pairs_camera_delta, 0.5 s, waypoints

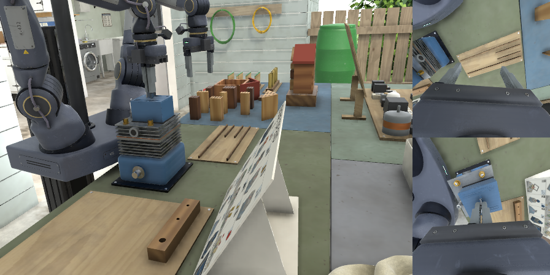R -162 -143 972, 5 94 34, 85 14 -51, 3. L -22 -239 1216, 5 94 34, 71 -27 65, 92. Base. Camera 462, -5 -94 -34

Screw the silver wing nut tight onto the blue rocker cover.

R: position x=+0 y=+0 z=+0 rotation rx=+1.2 ry=+20.8 rz=+7.8 grip=+40 | L: position x=+0 y=+0 z=+0 | base forward=+0 left=+0 turn_left=+0.0
